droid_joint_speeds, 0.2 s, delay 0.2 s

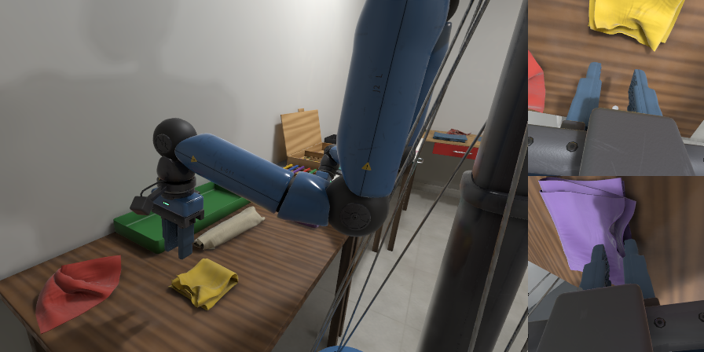R joints 39 -4 86 31 -106 -36, 332 -277 30, 0 63 -78, 0 -78 -63, 18. L joints 16 -5 114 1 -106 -106, 397 304 132, 5 0 -100, -100 -1 -5, 30. Torso joints 765. Base. Camera -2 626 456, 50 -80 -32, -84 -54 4

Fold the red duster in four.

[0.04, 0.02, 0.04, -0.10, -0.01, -0.06, 0.80, 0.00, 0.00, 0.00, 0.00, 0.00, 0.00, 0.68, 0.000, 0.000, 0.000, 0.00]
